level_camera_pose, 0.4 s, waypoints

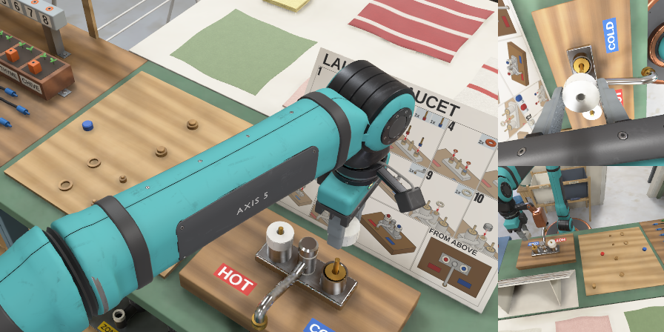R 136 670 521, 0 100 0, -58 0 -82, 42. Camera 873, 0 72 69, 100 0 0
R534667380500600500442500418042

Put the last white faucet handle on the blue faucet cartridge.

R534679380500600500442500418031
